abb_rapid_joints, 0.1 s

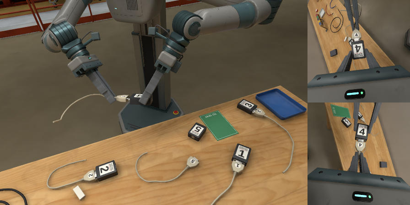R joints 64 -3 -57 77 -116 72 -52, 664 252 219, 14 65 -75, 86 29 41, 7. L joints 63 73 -63 114 -98 56 -39, 625 362 227, 49 -37 -79, -87 -28 -40, 49. Torso joints 756. Camera 1059 636 645, -66 -37 -65, -43 90 -7
T_ROB_R: MoveAbsJ [64.2,-2.6,-57.3,76.7,-116.2,72.3,-51.9], vmax, fine, tool0;
T_ROB_R: g_MoveTo 7.1;
T_ROB_L: MoveAbsJ [62.8,73.1,-62.8,114.1,-98.0,56.3,-39.3], vmax, fine, tool0;
T_ROB_L: g_MoveTo 49.1;
Set_torso [756.2];

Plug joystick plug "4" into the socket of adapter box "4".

T_ROB_R: MoveAbsJ [64.1,-3.0,-57.2,76.4,-116.1,71.9,-51.9], vmax, fine, tool0;
T_ROB_R: g_MoveTo 0.0;
T_ROB_L: MoveAbsJ [62.6,72.9,-62.7,114.4,-98.5,55.7,-38.7], vmax, fine, tool0;
T_ROB_L: g_MoveTo 39.2;
